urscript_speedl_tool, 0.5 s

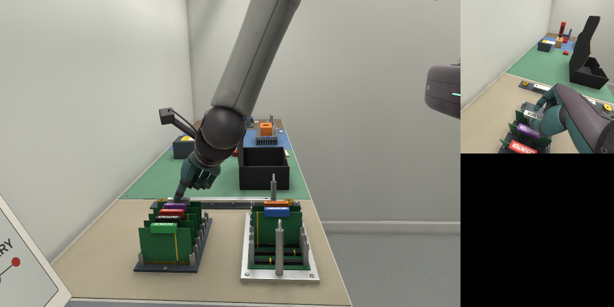R -122 282 682, -50 87 4, 8 0 100, 6, tips 15 31 125, 16 62 125, 6 43 74, -10 40 66, -21 39 60. Base. Camera 385, -1 27 96, 100 3 0

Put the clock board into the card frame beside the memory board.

speedl(in_tool([-0.005, -0.001, 0.009, 0.00, 0.00, 0.00]), a=5)
rq_move(252)
set_thumb([0.000, 0.012, 0.000])
set_index([0.000, -0.009, 0.000])
set_middle([0.000, 0.000, 0.000])
set_ring([0.000, 0.000, 0.000])
set_little([0.000, 0.000, 0.000])
set_base([0.000, 0.000, 0.000])
